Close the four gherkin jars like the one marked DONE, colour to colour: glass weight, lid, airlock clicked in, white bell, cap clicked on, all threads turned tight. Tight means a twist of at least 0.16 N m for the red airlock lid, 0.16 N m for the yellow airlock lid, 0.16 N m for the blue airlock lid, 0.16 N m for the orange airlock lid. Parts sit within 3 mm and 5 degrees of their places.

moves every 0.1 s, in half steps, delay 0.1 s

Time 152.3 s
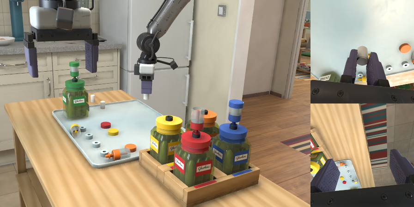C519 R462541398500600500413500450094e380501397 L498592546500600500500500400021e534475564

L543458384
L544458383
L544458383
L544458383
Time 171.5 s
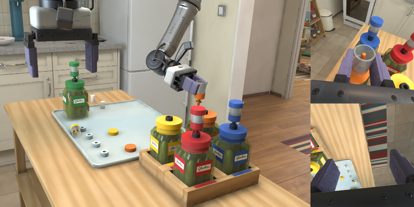C519 R462541398500600500413500450094e380501397 L542575501570523433431500428032e533489554

L511514489
hold
hold
L500500500
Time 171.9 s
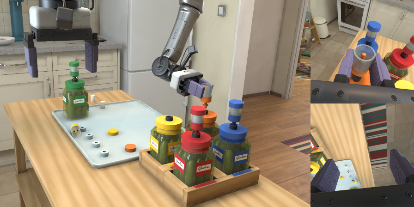C519 R462541398500600500413500450094e380501397 L543576499570520431430500429032e532491553

L500502500
L500508500
L500514503
L499514501501500501500
L499510501
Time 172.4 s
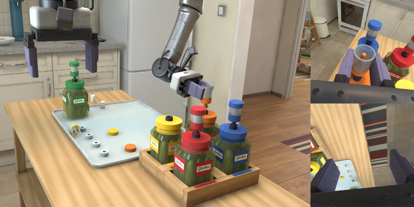C519 R461541398500600500413500450094e380501397 L543578500570521431430500429032e532493552

hold
L500502500
hold
hold
L500510500e500508489
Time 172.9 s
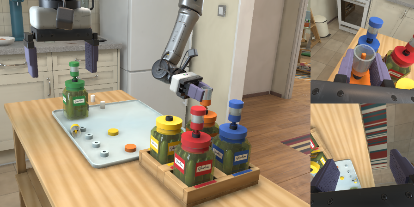C519 R462541398500600500413500450094e380501397 L543579500569521431430500429032e532493552

L500518500
L500520500
L500524500
hold
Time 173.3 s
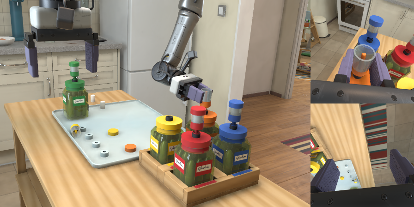C519 R462541398500600500413500450094e380501397 L543581500569520431430499429032e531495550

hold
hold
hold
L500510500
L500500500
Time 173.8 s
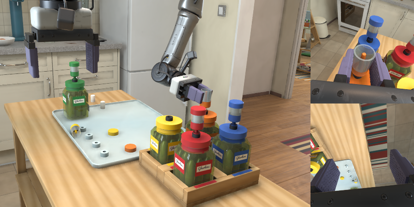C519 R462541398500600500413500450094e380501397 L543581499570520431430500429032e531495550

L500498500
hold
hold
hold
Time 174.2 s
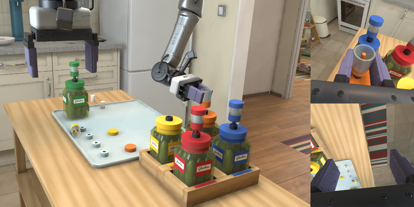C519 R461541398500600500413500450094e380501397 L543581499570520431430500429032e532494551

L500500500500500500500
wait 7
L500500500500500500513
hold
hold
hold
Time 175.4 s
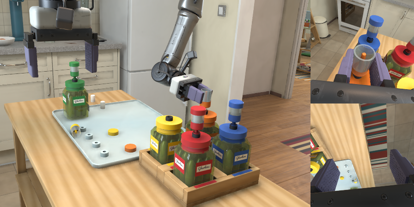C519 R462541398500600500413500450094e380501397 L543581499570520431430500429035e531495550

hold
hold
hold
hold
L500470500501500501500
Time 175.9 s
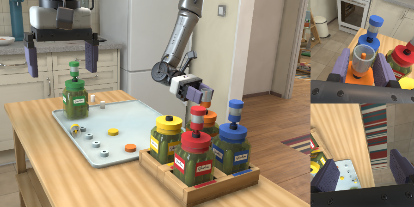C519 R461541398500600500413500450094e380501397 L543580499570520431430500429045e531495550

L499440501
L499434507
L487456518503498503493
L460488545508490509500
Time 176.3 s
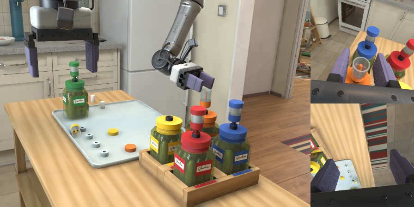C519 R462541398500600500413500450094e380501397 L541569502570523433431500428045e534485557

L438514576513480516500
L422534597518470524500e489514514
L418542604521466530500e487520510
L415546604521464533500e484526510
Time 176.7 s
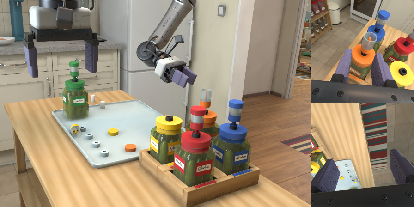C519 R462541398500600500413500450094e380501397 L525576522576544453448499415038e532486560

L412546607518464533500e482532510
L411548606517464534500
L412548604514464534500
L411548603511464534500
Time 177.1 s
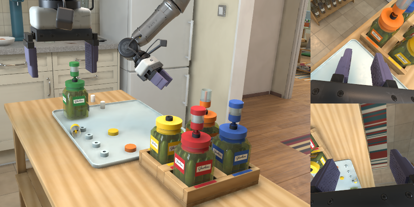C519 R462541398500600500413500450094e380501397 L509584542573564476469500405038e528493563

L411548603510466535500
L409548604507466535500e475532514
L411548603504466535500e473532513
L409548599503466537500
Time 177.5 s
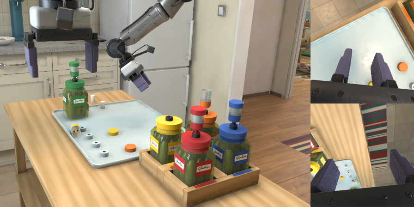C519 R462541398500600500413500450094e380501397 L490594563558581496493500400038e522500566

L408548600500466537500
L409550602497464537500
L409550599496464538500
L409550596493464538500e459530521
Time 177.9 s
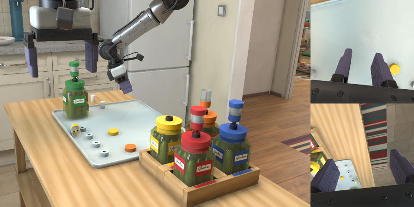C519 R461541398500600500413500450094e380501397 L471605585534594506519500402038e514506572

L408548594490464538500e452534522
L406550593489464537500
L412550590487468532500
L425550578489474525500
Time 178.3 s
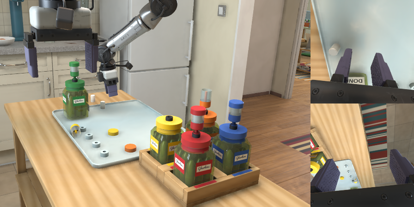C519 R462541398500600500413500450094e380501397 L452615604508600503543499410038e502513578

L440544562494482517500
L469528534497492508500
hold
hold
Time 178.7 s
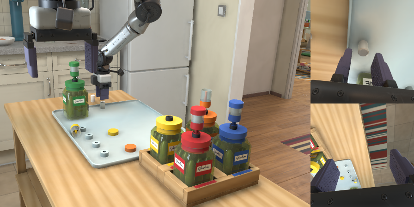C519 R461541398500600500413500450094e380501397 L444622613500600500550500413038e493518582

L501498499
L499502499
L501522499e487516490
L503538497500500500479
